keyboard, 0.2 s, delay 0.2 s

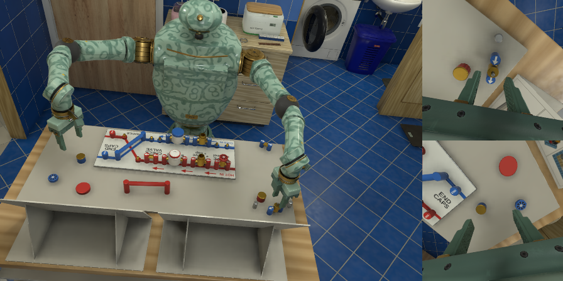R -403 872 874, 1 100 0, -45 1 -90, 69. L 348 956 740, 1 100 0, 34 0 -94, 41. Base. Camera 1045, 7 68 73, 99 -11 0

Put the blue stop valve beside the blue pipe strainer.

L> f20 s1
